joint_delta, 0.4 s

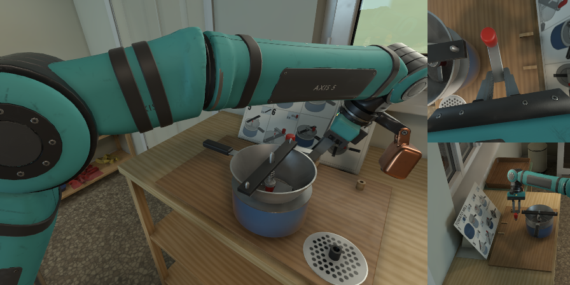R joints 5 27 71 23 98 55, 875 19 117, -23 41 -88, 87 49 0, 21. Camera 459 -291 424, 35 79 -49, 89 -44 -7

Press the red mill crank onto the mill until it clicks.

R507456469511560547479
